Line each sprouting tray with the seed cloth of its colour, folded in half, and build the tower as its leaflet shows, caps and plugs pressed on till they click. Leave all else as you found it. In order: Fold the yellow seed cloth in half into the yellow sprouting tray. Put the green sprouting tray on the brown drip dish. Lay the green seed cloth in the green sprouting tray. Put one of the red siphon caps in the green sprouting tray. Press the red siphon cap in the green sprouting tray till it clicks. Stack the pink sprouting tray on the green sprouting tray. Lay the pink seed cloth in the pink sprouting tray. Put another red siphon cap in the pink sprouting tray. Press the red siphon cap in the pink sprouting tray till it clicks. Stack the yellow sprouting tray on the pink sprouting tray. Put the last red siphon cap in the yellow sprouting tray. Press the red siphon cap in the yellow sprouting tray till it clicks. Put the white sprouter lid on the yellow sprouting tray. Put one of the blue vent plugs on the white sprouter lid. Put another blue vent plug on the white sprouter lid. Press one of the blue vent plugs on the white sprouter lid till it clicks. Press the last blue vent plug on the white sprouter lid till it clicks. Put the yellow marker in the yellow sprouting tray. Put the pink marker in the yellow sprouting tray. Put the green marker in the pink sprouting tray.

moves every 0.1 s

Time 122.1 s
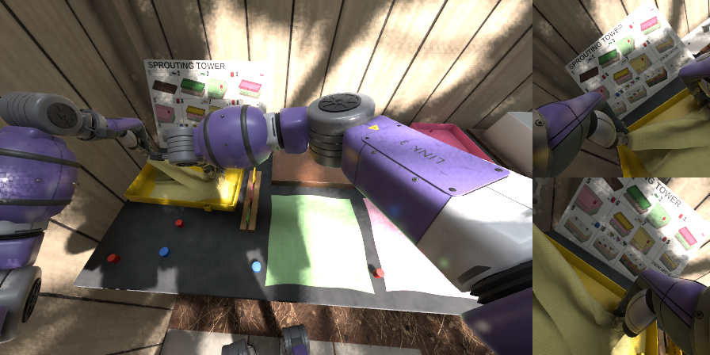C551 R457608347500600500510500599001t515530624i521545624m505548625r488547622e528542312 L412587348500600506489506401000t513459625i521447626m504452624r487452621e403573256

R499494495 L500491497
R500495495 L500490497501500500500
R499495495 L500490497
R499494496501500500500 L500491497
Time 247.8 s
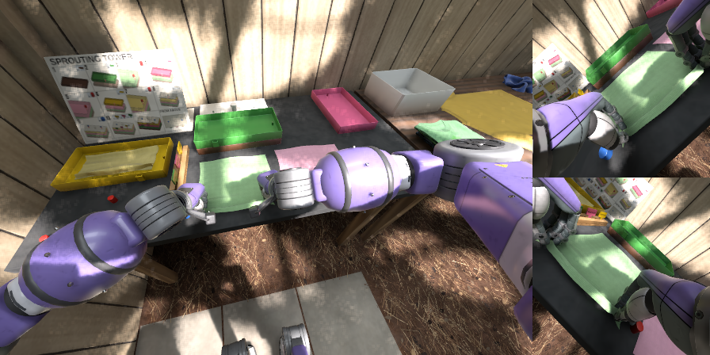C551 R501614325505600504462499593000t515543625i521557627m504546626r487547621e584555302 L453615315494600501507501400000t517456623i521437624m504450627r487449622e399577243

Rt502515495i500488496
R501503499
hold
R500502499 L500502499
L500501499
R500501499
R500500499 L500500499
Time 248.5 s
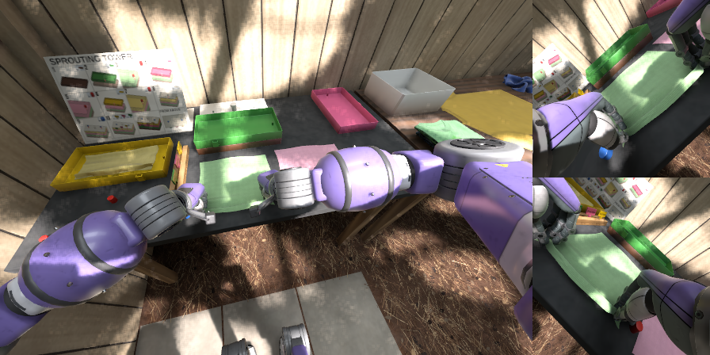C551 R502614325505600503462499593000t516543625i522557627m504546625r487547621e584554302 L453615315494600500507501400000t517456623i521437624m503450627r487449622e399577242

hold
R500499500 L499499500i500502500
R500496500 L500497501
R500493501 L500494501
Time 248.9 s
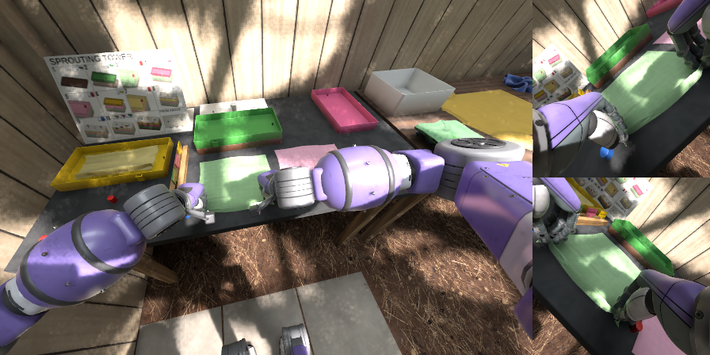C551 R502614325505600503462499593000t516543625i522557627m504546625r487547621e584554302 L452614315494600500507500400000t517454623i521438624m504451626r487449622e399576243

R500492502 L500492501
R500492501 L499492501m501505497
R500492501 L499492501
R500492501 L500492501
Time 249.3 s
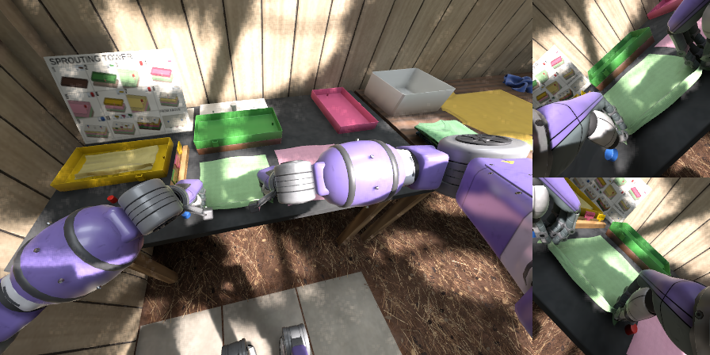C551 R502610325505600503462499593000t516543625i522557627m504546625r487547621e584553303 L452610315494600500507500400000t518453622i521438624m504452626r487449622e399575244

R500493501 L500493501
R500494501 L500493501
R500496501
hold
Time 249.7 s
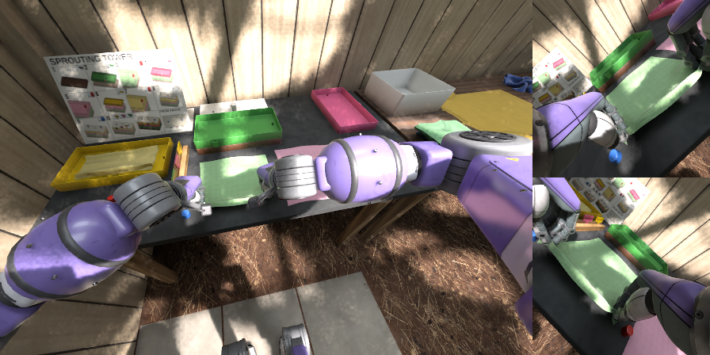C551 R501607326505600503462499593000t516543625i522557627m504546625r487547621e584551303 L452608316494600500507500400000t518453622i521438624m504452626r487449622e399575245

L500500500
hold
R500499501 L500499501
R499492503501500500500 L499492503
R499485506502500501500 L499485506501500500500
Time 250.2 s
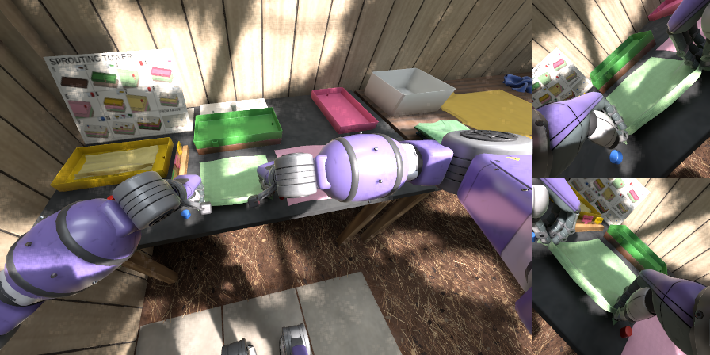C551 R501606326505600504462499593000t516543625i522557627m504546625r487547621e584551303 L452606316494600500507501400000t518453622i521438624m504452626r487449622e399574246

R498483508 L499483507502500500500
R498483508501500501500e500489504 L498482508502500499500
R498482508502500501500e500488504 L498481508502500499500
R499482508502500501500 L498482507502500500500
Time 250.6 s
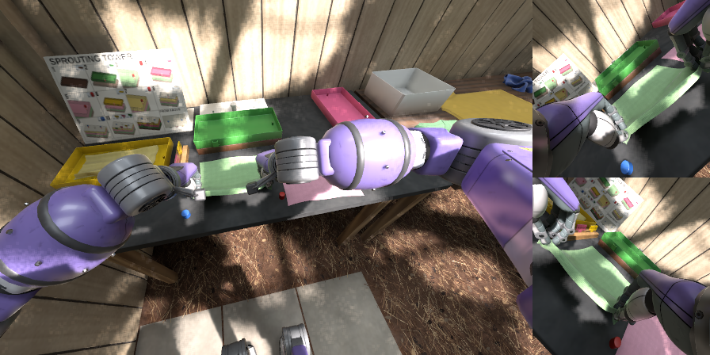C551 R501599330504600506462496593000t516543625i522557627m504546625r487547621e584546304 L452599319495600503507503400000t518453622i521438624m504452626r487449622e398572249

R499482508502500501500 L498482507502500500500
R499482508502500501500 L498482507503500500500
R498482507501500501500 L499482507
R498482507501500501500 L499482507502500499500e499491508
